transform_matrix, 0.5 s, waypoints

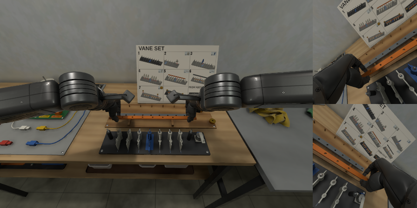R 482 -126 916, 0 0 -100, 100 -1 0, 2, tips 15 35 124, 16 60 125, 7 44 67, -10 40 59, -21 39 54. L 487 154 914, 0 0 -100, -100 1 0, 3, tips 15 -34 124, 16 -58 125, 7 -44 67, -9 -40 59, -21 -40 54. Base. Head 0 32. Camera 170 1 1266, 74 0 -67, 0 -100 0
right matrix: 0.011 1.000 0.003 0.482 1.000 -0.011 0.002 -0.126 0.002 0.003 -1.000 0.916; gripper: 0.002; thumb: 0.015 0.035 0.124; index: 0.016 0.060 0.125; middle: 0.007 0.044 0.067; ring: -0.010 0.040 0.059; little: -0.021 0.039 0.054
left matrix: -0.013 -1.000 0.000 0.487 -1.000 0.013 0.001 0.154 -0.001 0.000 -1.000 0.914; gripper: 0.003; thumb: 0.015 -0.034 0.124; index: 0.016 -0.058 0.125; middle: 0.007 -0.044 0.067; ring: -0.009 -0.040 0.059; little: -0.021 -0.040 0.054
base: 0.000 0.000 0.000
head: 0.000 0.559

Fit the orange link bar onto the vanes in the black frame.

right matrix: 0.012 1.000 0.001 0.404 1.000 -0.012 -0.005 -0.154 -0.005 0.001 -1.000 0.902; gripper: 0.001; thumb: 0.016 0.046 0.120; index: 0.018 0.050 0.121; middle: 0.007 0.045 0.063; ring: -0.011 0.042 0.056; little: -0.021 0.041 0.051
left matrix: -0.005 -1.000 -0.001 0.409 -1.000 0.005 -0.007 0.127 0.007 0.001 -1.000 0.902; gripper: 0.000; thumb: 0.016 -0.046 0.120; index: 0.018 -0.046 0.121; middle: 0.007 -0.044 0.063; ring: -0.010 -0.042 0.056; little: -0.021 -0.041 0.052
